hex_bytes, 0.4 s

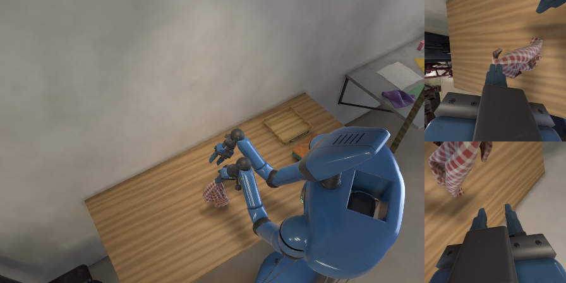R -38 1618 1206, -55 82 -13, -82 -57 -9, 40. L -20 1603 1067, -57 81 13, 80 52 29, 2. Base. Camera 2741, -2 77 64, 100 3 0

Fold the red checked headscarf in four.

7CA6F177173083A97E82A8606D56CB8428FE62AFFF800800800
